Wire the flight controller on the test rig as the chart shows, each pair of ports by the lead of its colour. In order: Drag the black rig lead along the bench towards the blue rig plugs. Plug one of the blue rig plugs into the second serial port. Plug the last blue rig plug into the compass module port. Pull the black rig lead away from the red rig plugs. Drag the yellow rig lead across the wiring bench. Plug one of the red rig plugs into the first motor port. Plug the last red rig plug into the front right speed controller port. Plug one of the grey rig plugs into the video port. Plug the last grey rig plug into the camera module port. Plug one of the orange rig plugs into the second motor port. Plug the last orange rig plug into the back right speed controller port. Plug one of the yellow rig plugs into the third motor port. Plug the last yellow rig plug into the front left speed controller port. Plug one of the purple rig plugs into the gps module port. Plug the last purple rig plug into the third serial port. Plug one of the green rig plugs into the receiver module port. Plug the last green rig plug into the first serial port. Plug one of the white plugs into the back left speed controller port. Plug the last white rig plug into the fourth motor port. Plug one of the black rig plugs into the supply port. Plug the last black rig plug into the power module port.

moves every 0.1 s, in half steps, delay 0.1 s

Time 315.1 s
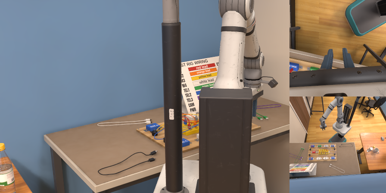C517 R609642628500600500435500424024e574523565

B502490397
B502487404
B498492408
B499489410
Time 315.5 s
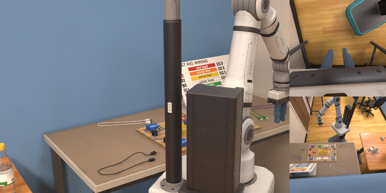C517 R632643615499600500418499442024e581523562

B500484421
B498488426
B497487427
R496498501 B499483439
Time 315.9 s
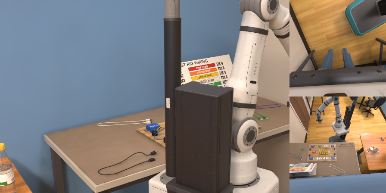C517 R644642600500600500408500460024e585523558

B496484445
B496484449
B496482460
B497482469
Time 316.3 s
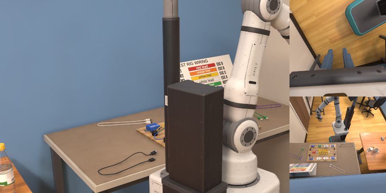C517 R651642590500600500404500472024e589523556

R500502502500498500500 B496482479
B499482488
B505481493
R502500500 B515481499
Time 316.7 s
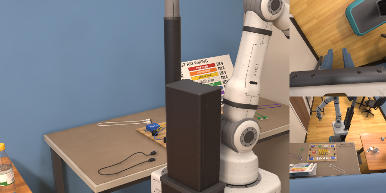C517 R655642585500600500403500476024e590523555

B525483509
B534484516
B540485518
B545485519
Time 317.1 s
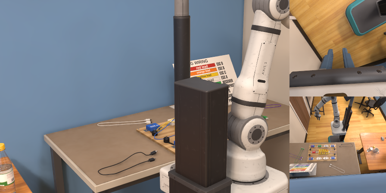C517 R665642588500600500402500480024e599523560

R500500502 B547486519
B547487519
B545487519
B541488519
